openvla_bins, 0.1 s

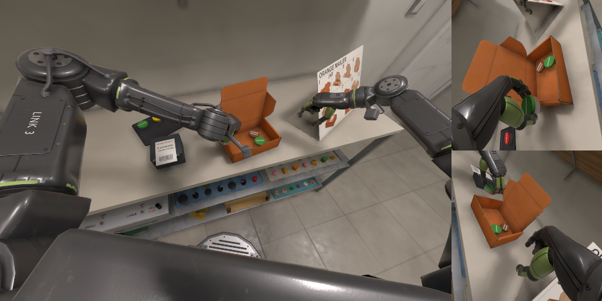R 323 -124 591, -21 45 87, -82 -56 9, 29, tips 15 16 124, 15 77 125, 6 43 74, -10 41 66, -22 39 59. L 3 -51 572, -22 35 91, -62 67 -41, 42, tips 16 -18 124, 24 -74 125, 6 -76 126, -10 -43 56, -22 -42 51. Base. Head 8 54. Camera 1410, 0 -59 -81

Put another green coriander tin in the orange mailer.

128 128 128 128 128 128 78 128 128 128 128 128 128 128 128 128 128 128 128 128 128 128 142 121 135 128 128 128 74 127 129 128 128 128 128 128 128 128 128 128 128 128 128 128 128 128 128 128 128
